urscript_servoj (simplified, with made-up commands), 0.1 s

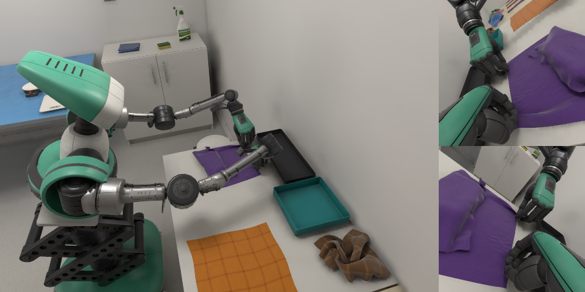R joints 99 12 -56 39 91 -83 -64, 706 -63 14, 0 0 -100, 8 100 0, 2, tips 16 41 122, 21 57 124, 4 59 125, -13 56 122, -28 58 109. L joints 83 15 -29 58 66 -91 -52, 693 103 14, -1 0 -100, -26 97 0, 0, tips 16 -48 119, 21 -59 125, 4 -55 123, -12 -57 121, -27 -59 109. Torso joints 87. Base. Camera 403 -846 802, 15 77 -63, 97 -24 -5
right: servoj([1.7214, 0.2114, -0.9796, 0.6727, 1.5923, -1.4444, -1.1224])
right: rq_move(249)
right: set_thumb([0.016, 0.041, 0.122])
right: set_index([0.021, 0.057, 0.124])
right: set_middle([0.004, 0.059, 0.125])
right: set_ring([-0.013, 0.056, 0.122])
right: set_little([-0.028, 0.058, 0.109])
left: servoj([1.4546, 0.2540, -0.5067, 1.0106, 1.1514, -1.5803, -0.9090])
left: rq_move(255)
left: set_thumb([0.016, -0.048, 0.119])
left: set_index([0.021, -0.059, 0.125])
left: set_middle([0.004, -0.055, 0.123])
left: set_ring([-0.012, -0.057, 0.121])
left: set_little([-0.027, -0.059, 0.109])
set_torso([0.087])
set_base([0.000, 0.000, 0.0000])

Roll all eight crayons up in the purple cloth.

right: servoj([1.7238, 0.2038, -0.9802, 0.6604, 1.5911, -1.4436, -1.1266])
right: rq_move(251)
right: set_thumb([0.015, 0.040, 0.124])
right: set_index([0.021, 0.057, 0.126])
right: set_middle([0.004, 0.055, 0.126])
right: set_ring([-0.013, 0.051, 0.122])
right: set_little([-0.027, 0.052, 0.109])
left: servoj([1.4599, 0.2468, -0.5097, 0.9965, 1.1483, -1.5757, -0.9131])
left: set_thumb([0.017, -0.060, 0.114])
left: set_index([0.020, -0.045, 0.120])
left: set_middle([0.004, -0.053, 0.123])
left: set_ring([-0.012, -0.054, 0.121])
left: set_little([-0.028, -0.057, 0.109])
set_base([0.000, 0.000, -0.0001])
